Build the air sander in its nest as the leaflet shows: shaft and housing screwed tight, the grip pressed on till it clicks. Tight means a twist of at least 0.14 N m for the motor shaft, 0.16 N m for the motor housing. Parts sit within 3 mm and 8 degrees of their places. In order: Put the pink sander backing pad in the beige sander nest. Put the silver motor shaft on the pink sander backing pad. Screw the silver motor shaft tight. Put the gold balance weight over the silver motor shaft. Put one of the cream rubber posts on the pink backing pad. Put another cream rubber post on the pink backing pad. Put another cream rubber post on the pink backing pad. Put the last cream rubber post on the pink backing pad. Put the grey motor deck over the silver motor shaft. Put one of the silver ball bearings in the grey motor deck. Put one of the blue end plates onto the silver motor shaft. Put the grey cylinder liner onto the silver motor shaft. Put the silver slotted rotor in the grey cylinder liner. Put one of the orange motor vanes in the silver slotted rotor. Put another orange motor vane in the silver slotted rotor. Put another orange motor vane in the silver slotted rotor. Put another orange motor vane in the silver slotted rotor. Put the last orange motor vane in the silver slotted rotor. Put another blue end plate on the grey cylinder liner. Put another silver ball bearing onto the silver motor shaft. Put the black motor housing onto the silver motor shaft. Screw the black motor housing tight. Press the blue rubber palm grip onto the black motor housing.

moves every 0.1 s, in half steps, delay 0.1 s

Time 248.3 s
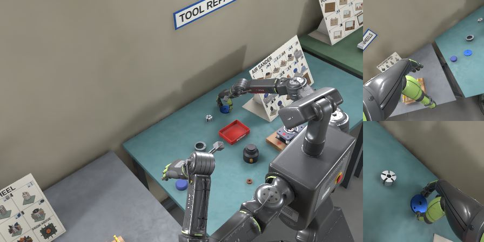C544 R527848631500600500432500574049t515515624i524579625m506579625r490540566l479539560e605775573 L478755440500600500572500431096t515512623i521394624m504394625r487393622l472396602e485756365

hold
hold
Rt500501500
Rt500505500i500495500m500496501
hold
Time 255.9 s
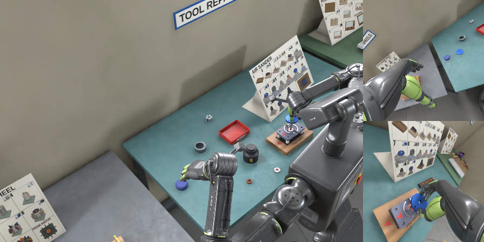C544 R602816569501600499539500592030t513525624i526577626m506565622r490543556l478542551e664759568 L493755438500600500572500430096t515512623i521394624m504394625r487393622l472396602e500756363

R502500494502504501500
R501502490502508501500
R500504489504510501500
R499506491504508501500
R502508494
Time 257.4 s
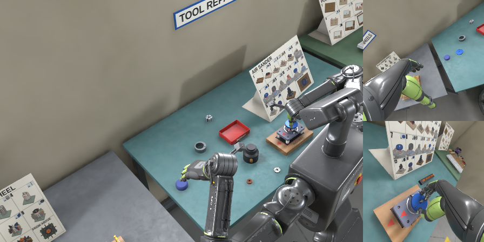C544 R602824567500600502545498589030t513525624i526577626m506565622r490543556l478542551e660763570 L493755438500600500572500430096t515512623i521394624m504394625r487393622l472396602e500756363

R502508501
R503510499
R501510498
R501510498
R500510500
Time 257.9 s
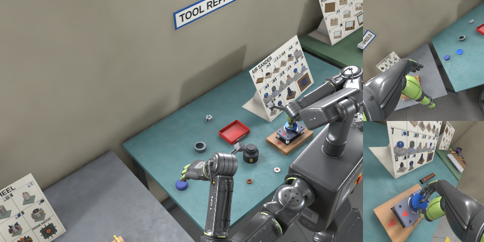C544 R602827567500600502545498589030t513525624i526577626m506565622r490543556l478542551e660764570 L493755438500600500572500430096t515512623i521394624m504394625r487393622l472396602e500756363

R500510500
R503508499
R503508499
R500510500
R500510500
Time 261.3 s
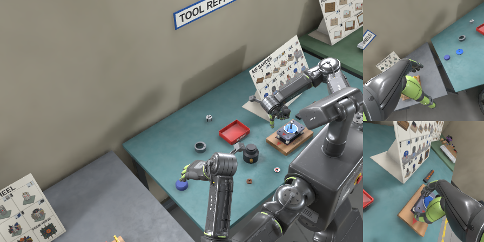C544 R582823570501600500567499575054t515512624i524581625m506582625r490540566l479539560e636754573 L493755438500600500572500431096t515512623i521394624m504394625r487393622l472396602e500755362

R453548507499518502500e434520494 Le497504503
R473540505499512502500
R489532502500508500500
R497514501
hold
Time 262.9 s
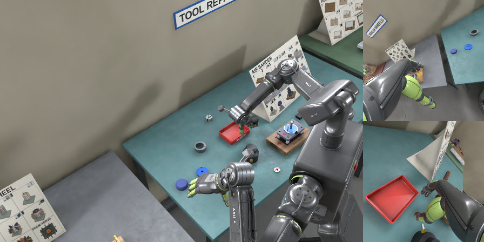C544 R543834571500600500557500582054t515512624i524581625m506582625r490540566l479539560e585757584 L501755422500600500587500451096t515512623i521394624m504394625r487393622l472396602e530756350

B510484556
B508488545
R503498499 B505492531
B502496514
hold
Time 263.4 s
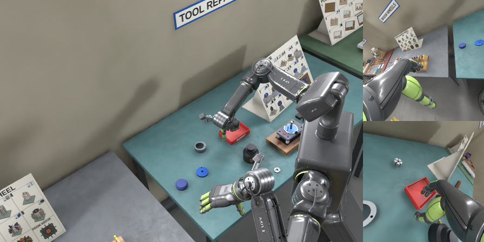C544 R524835567501600500542500591054t515512624i524581625m506582625r490540566l479539560e567757586 L508755412500600500594500467096t515512623i521394624m504394625r487393622l472396602e547756347

hold
hold
hold
hold
hold
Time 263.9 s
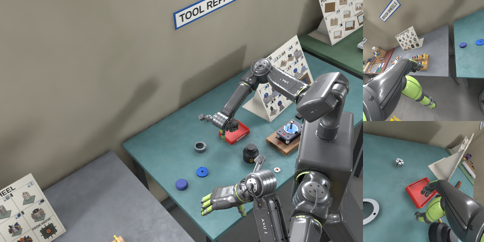C544 R524834566500600500542499591054t515512624i524581625m506582625r490540566l479539560e567757586 L509755412500600500594500467096t515512623i521394624m504394625r487393622l472396602e547756347

hold
hold
R488498498500504500500
R469496497500508500500
R447496494500516500500
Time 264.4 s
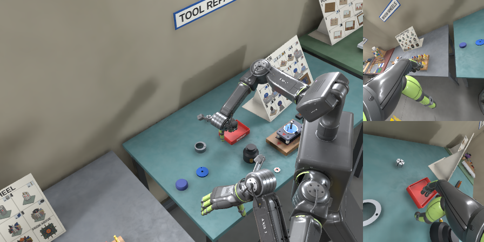C544 R521834566501600500545499590054t515512624i524581625m506582625r490540566l479539560e564757585 L509755412500600500594500467096t515512623i521394624m504394625r487393622l472396602e547756347

R429498490500524500500e444500448
R417502490499530502500e436500435
R410502489499532502500e434512423
R417510490499530502500
R427518491499526502500
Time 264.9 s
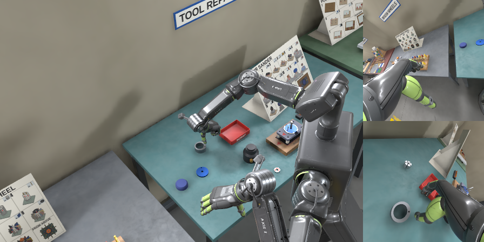C544 R498836563501600500567500575054t515512624i524581625m506582625r490540566l479539560e548761566 L508755412500600500594500467096t515512623i521394624m504394625r487393622l472396602e547755347

R453522496499520502500
R477524498501512503500
R493516502
hold
R503498503500500500500
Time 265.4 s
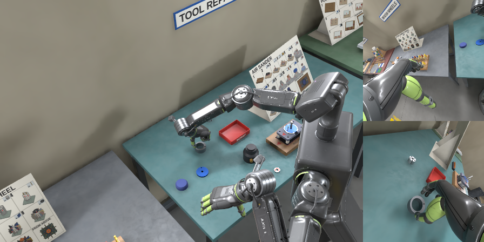C544 R491840562500600500574500567054t515512624i524581625m506582625r490540566l479539560e543767556 L508755412500600500594500467096t515512623i521394624m504394625r487393622l472396602e547755347

hold
hold
R503514499t500494500i500506500m500506500
R504530499t500490500i500510500m500510500
R504536499
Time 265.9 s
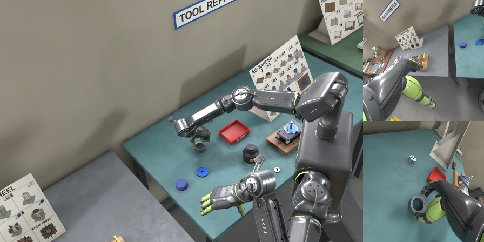C544 R491844562500600500574500567064t515507624i524587626m506587625r490540566l479539560e542769555 L508755412500600500594500467096t515512623i521394624m504394625r487393622l472396602e547755347

R504532501
R502518501
hold
hold
hold
hold
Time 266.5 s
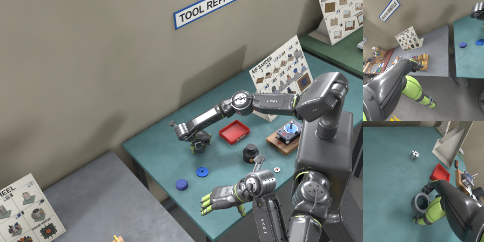C544 R491848562500600500574500567073t515503624i524591625m506591625r490540566l479539560e542772553 L509755412500600500594500467096t515512623i521394624m504394625r487393622l472396602e547755347

hold
R503498503
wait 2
R504498501
hold
Rt500506500i500495500m500495500
hold
Rt500506500i500495500m500495500
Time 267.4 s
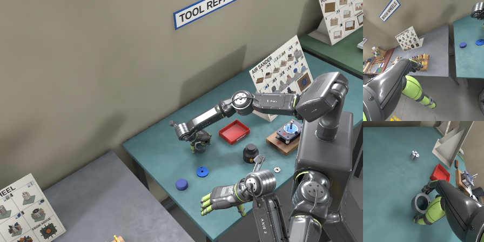C544 R491848562500600500574500567071t515504624i524590625m506590625r490540566l479539560e542772553 L508755412500600500594500467096t515512623i521394624m504394625r487393622l472396602e547755347

Rt500505500i500495500m500495500
Rt500505500i500495500m500495500
Rt500505500i500495500m500495500
Rt499499500i500495500m500495500
Ri500495500m500495500
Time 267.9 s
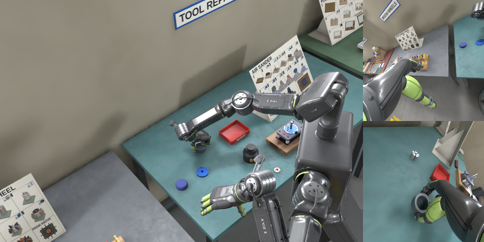C544 R491848562500600500574500567055t516511624i524581625m506582625r490540566l479539560e542772553 L508755412500600500594500467096t515512623i521394624m504394625r487393622l472396602e547755347

Rt500503500i500499500m500499500
Rt501514499i499497499m500498499r500501498l500500498
Rt502522497i499494499m500494498r500500497
Rt501522497i499491499m500491498r500500497l501500497
Rt501521497i499489499m500489498r500500497
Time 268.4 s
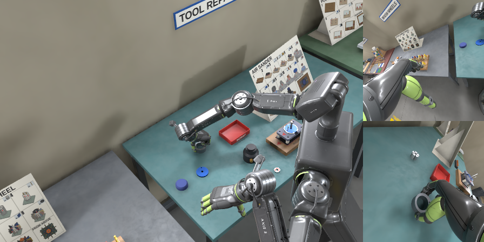C544 R491848562500600500574500567052t516513624i524580625m506581625r490540564l479539558e542772553 L508755412500600500594500467096t515512623i521394624m504394625r487393622l472396602e547755347

R504496501i499488499r500500497l501501497
R504482501499502502500i499489499r500500497
R506466502499506502500r500500497l500500498
R514444503500514500500r500501497l500500498
R524428504500524500500
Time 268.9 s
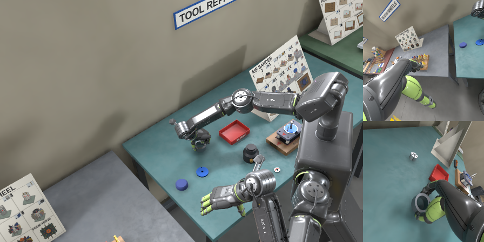C544 R491844562500600500576500565051t516513624i524579625m506580625r490540559l479540554e543768556 L508755412500600500594500467096t515512623i521394624m504394625r487393622l472396602e547755347

R540424506500532500500r500501498l500501498e521450543
R559432508498536499500e527442554 Le499502502
R579440511498544499500e543438564
R596444511498552499500r499501499l500501499e555444573
R609452511498560499500
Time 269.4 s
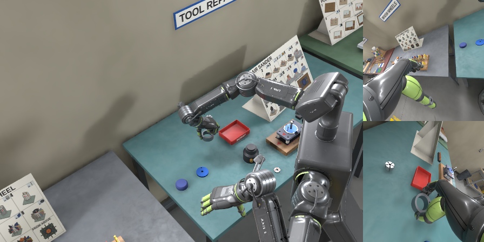C544 R506826564499600500593501535051t515513624i524579625m507580625r490541557l479541552e553753573 L508755412500600500594500467096t515512623i521394624m504394625r487393622l472396602e547756347

R615460511498564499500
R617468510498568499500
R618474508498570499500
R620478509498572499500
R621480507496572499500e634498558
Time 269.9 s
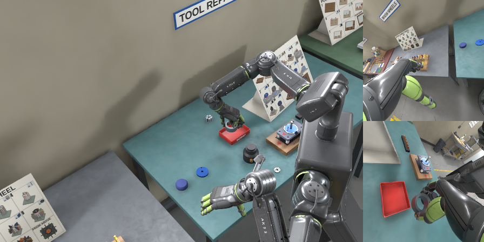C544 R536817566498600501597502475051t515513624i524579625m506580625r490542556l478542551e582749595 L509755412500600500594500467096t515512623i521394624m504394625r487393622l472396602e547756347

R621484507496570499500
R621488505498570499500
R621490505499570497500
R621492505499566497500
R621496505498562499500
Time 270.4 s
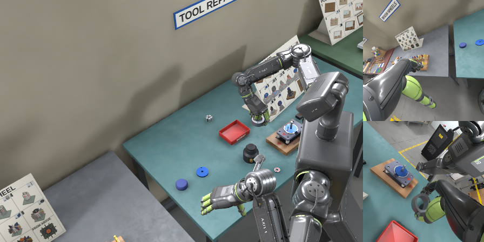C544 R568814568499600500562501421051t515513624i524579625m506580625r490542556l478542551e626756601 L509755412500600500594500467096t515512623i521394624m504394625r487393622l472396602e547756347

R618500502498558499500
R610504501498548499500
R599506501499540497500
R576510501499530497500
R552514502501520498500e565510449
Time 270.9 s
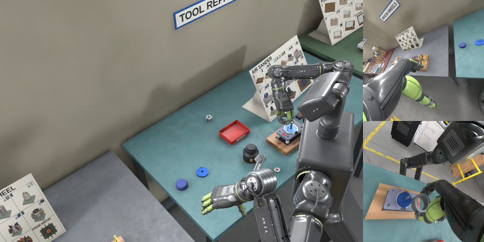C544 R598815569499600500520500402051t516513624i524579625m506580625r490542556l478542551e664772584 L509755412500600500594500467096t515512623i521394624m504394625r487393622l472396602e547756347

R527520501501510498500
R508522501
R499516502
R499504502500500500500
hold
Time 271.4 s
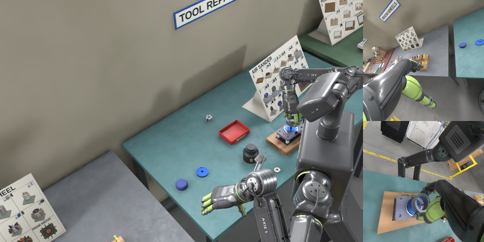C544 R603820569500600500513500401051t515513624i524579625m506580625r490542556l478542551e668772580 L509755412500600500594500467096t515512623i521394624m504394625r487393622l472396602e546756347

hold
hold
hold
R496498499
R494498498
hold
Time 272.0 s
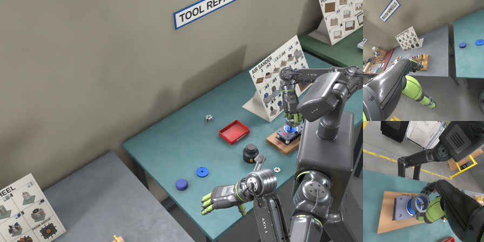C544 R603820569499600500513500401051t515513624i524579625m506580625r490542556l478542551e668772581 L509755412500600500594500467096t515512623i521394624m504394625r487393622l472396602e546756347

hold
hold
R501498498500502500500
R501500498497504501500
R500502500497504501500
R500506500
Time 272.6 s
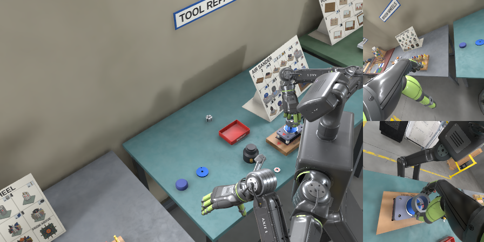C544 R603820569499600499511499401051t515513624i524579625m506580625r490542556l478542551e668772580 L509755412500600500594500467096t515512623i521394624m504394625r487393622l472396602e546756347

R500508500
R498508499
R498510499
R500510500
R500508500
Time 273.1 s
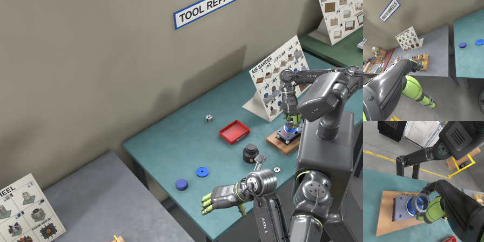C544 R603823569499600499511499401051t515513624i524579625m506580625r490542556l478542551e668772580 L509755412500600500594500467096t515512623i521394624m504394625r487393622l472396602e546756347

R500508500
R498508499
R498508499
R500510500
R500510500
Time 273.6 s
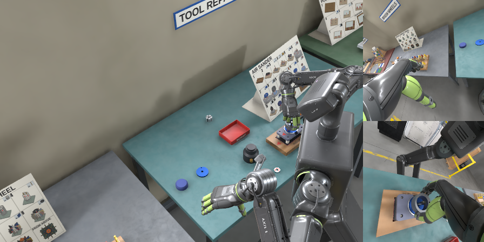C544 R603826569499600499511499401051t515513624i524579625m506580625r490542556l478542551e668771580 L509755412500600500594500467096t515512623i521394624m504394625r487393622l472396602e546756347

R498508499
R498508499
R501508498e501506498
R501506498e501510496
R500502500e501504498
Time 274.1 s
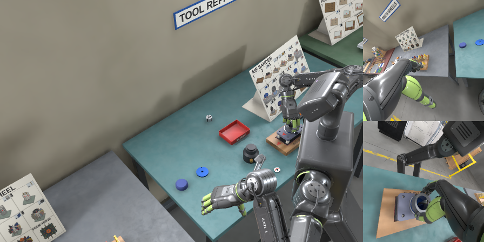C544 R603829569499600499511499401051t516513624i524579625m506580625r490542556l478542551e668772580 L509755412500600500594500467096t515512623i521394624m504394625r487393622l472396602e546756347

R500498500e497498501
Re499494502
hold
hold
hold
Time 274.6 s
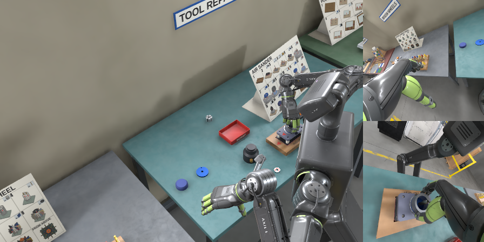C544 R603829569499600499511499401053t515512624i524580625m506580625r490542556l478542551e668771580 L509755412500600500594500467096t515512623i521394624m504394625r487393622l472396602e546756347

hold
Rt501512499i499494499m500494499
Rt500501500i500499500m500499500
Rt500498500i500502500m500502500
Rt500496500i500504500m500504500
Rt500494500i500508500m500508500r500499502l500499501
Rt500494500m500506500r500497503
Rt500497500i500504500m500503500r500499506l501498505
Rr500500504l500499503
R498496499t500501500r500500503l500499503
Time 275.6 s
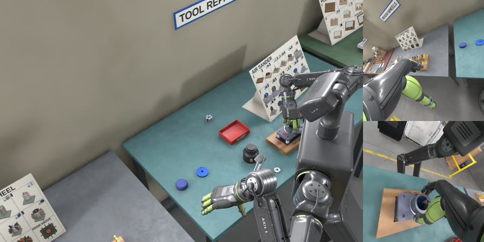C544 R603829569499600499511499401067t515505624i524588625m507588625r490540561l479540555e668771580 L509755412500600500594500467096t515512623i521394624m504394625r487393622l472396602e546756347

R500484500r500500502l500500502
R497470501r500500502
R490464503500494500500r500500502l501500502
R480464508500486500500r500500502
R455472520500474500500r500500502l500500502
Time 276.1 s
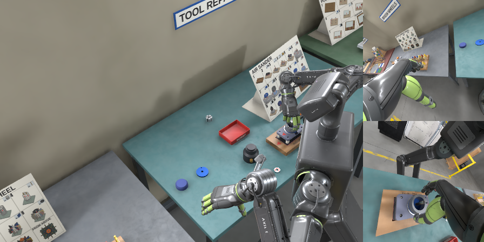C544 R601823569499600499514499401066t515506624i524588625m507588625r490540564l478539558e666770583 L509755412500600500594500467096t515512623i521394624m504394625r487393622l472396602e546756347

R429480532500462500500
R407488541501446498500l500500501
R397492546501434498500
R397496544502428501500
R402500542502426501500e350462527
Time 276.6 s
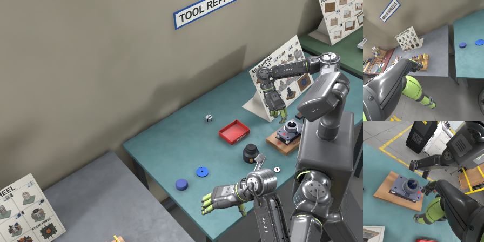C544 R580819579500600498557499418066t515506624i524588625m507588625r490540566l478539559e631760601 L509755412500600500594500467096t515512623i521394624m504394625r487393622l472396602e546756347

R409502540502426501500e360464512
R414502538502428501500
R417504536502428501500
R416506538502426501500
R418508539504426501500
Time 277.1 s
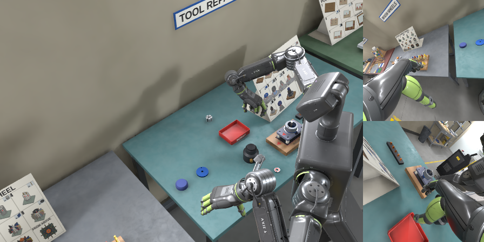C544 R555821590501600498596499473066t515506624i524588625m507588625r490540566l478539559e597753600 L509755412500600500594500467096t515512623i521394624m504394625r487393622l472396602e546756347

R419510537504428501500
R418512539501428503500e426494474
R418514541501426503500e433494472
R415518542503426503500e440500472
R412524543504426501500e444510472
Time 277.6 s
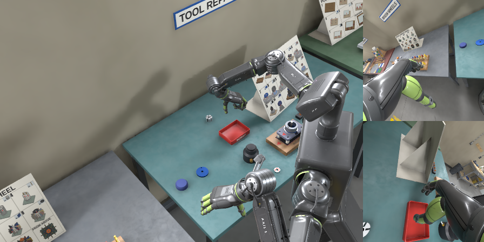C544 R532824600501600499591500541066t515506624i524588625m507588625r490540566l478539559e577753593 L509755412500600500594500467096t515512623i521394624m504394625r487393622l472396602e547756347

R408530544501428503500e449512471
R410538544501432503500
R425540539501442503500
R445542529501456503500
R467540520503470503500
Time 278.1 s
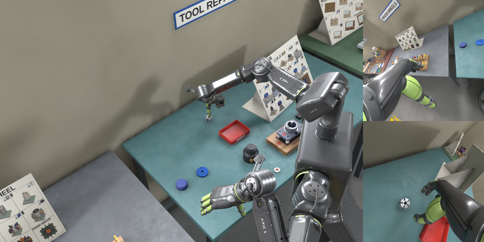C544 R508834610501600499552500585066t515506624i524588625m507588625r490540566l478539559e566758586 L508755412500600500594500467096t515512623i521394624m504394625r487393622l472396602e547756347

R485534512503480503500
R497520508501490503500
hold
hold
hold
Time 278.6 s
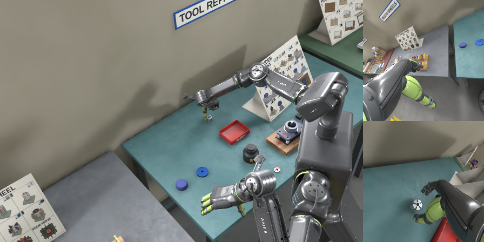C544 R505840613500600500541500591066t515506624i524588625m507588625r490540566l478539559e565761585 L509755412500600500594500467096t515512623i521394624m504394625r487393622l472396602e547756347

hold
hold
R504498499
R506498500
hold
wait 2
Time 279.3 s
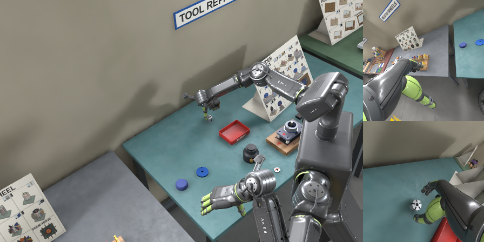C544 R505840613500600500541500591066t515506624i524588625m507588625r490540566l478539559e565760585 L509755412500600500594500467096t515512623i521394624m504394625r487393622l472396602e547756347

R500512500t500505500i500495500m500495500
R498526499498500499500
R500530500t500505500i500495500m500495500
R502526501t500504500i500495500m500495500
R502516501i500498500m500498500
